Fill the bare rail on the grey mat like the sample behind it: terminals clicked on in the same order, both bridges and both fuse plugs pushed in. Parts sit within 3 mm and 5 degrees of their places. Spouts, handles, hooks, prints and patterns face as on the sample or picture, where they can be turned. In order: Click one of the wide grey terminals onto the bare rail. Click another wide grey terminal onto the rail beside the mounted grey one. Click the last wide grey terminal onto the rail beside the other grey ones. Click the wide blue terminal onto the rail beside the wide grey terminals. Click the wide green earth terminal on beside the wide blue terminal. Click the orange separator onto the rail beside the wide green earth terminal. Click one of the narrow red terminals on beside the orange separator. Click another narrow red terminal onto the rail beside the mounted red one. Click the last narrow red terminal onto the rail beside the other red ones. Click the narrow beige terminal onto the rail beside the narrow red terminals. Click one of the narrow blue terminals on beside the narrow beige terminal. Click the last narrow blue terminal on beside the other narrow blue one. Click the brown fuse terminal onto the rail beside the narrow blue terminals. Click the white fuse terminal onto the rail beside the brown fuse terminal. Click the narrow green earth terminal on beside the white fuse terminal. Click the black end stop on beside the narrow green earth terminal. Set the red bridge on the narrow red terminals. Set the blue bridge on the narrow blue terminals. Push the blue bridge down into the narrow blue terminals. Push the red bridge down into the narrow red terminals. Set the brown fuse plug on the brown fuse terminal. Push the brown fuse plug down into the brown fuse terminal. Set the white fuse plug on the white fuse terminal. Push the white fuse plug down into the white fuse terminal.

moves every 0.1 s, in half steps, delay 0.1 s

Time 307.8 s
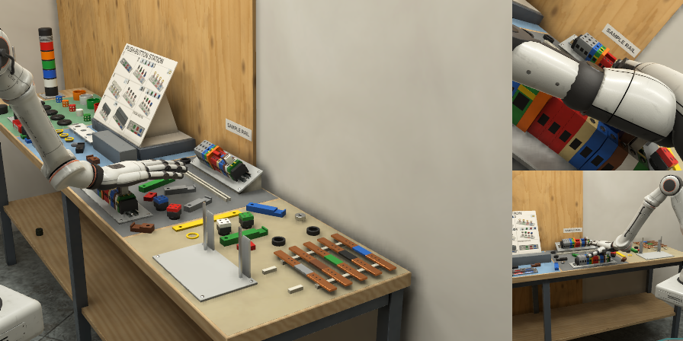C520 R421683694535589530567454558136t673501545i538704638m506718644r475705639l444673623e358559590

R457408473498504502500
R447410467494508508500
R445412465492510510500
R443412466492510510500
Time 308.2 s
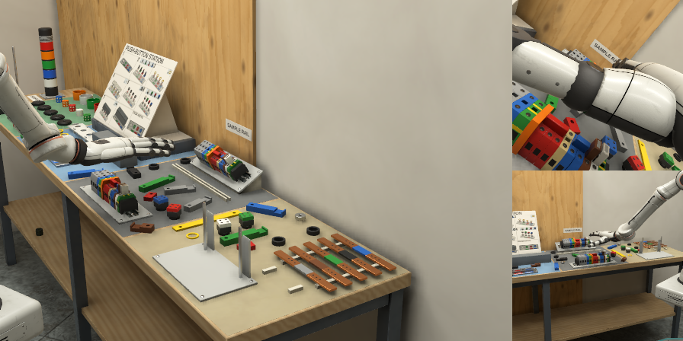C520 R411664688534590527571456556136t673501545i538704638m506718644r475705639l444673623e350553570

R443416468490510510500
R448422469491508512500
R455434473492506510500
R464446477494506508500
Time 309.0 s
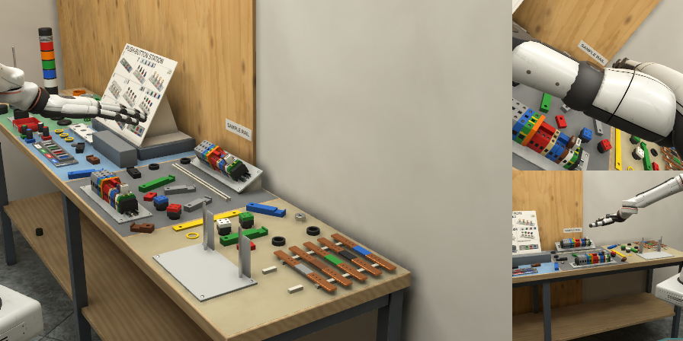C520 R394640677527595517580468550136t673501545i538704638m506718644r475705639l444673623e347552550

hold
hold
hold
hold
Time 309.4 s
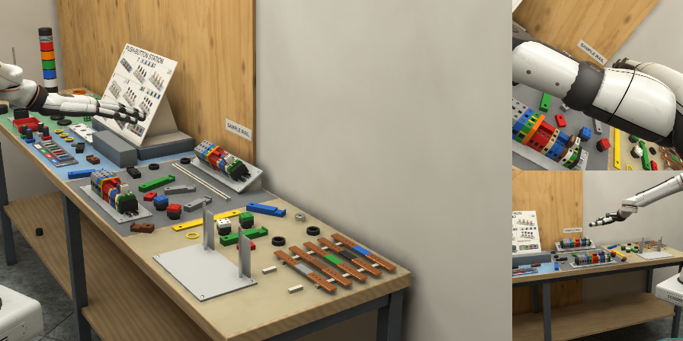C520 R394640677527595516580469551136t673501545i538704638m506718644r475705639l444673623e347552550

hold
hold
hold
hold
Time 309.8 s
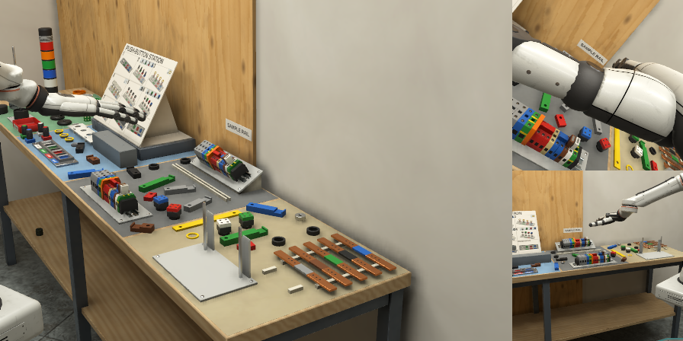C520 R394640677527595516580469551136t673501545i538704638m506718644r475705639l444673623e347552550

hold
hold
hold
hold
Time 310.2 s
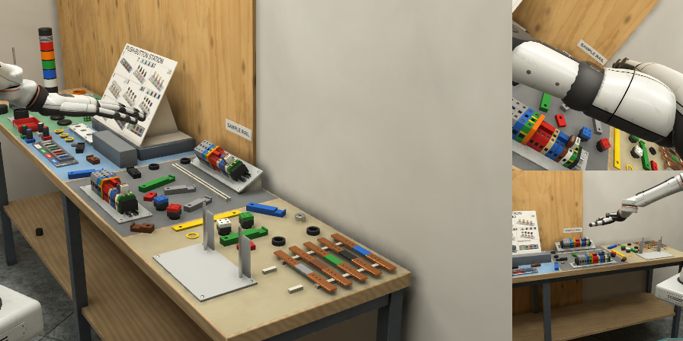C520 R394640677527595516580469551136t673501545i538704638m506718644r475705639l444673623e347552550

done
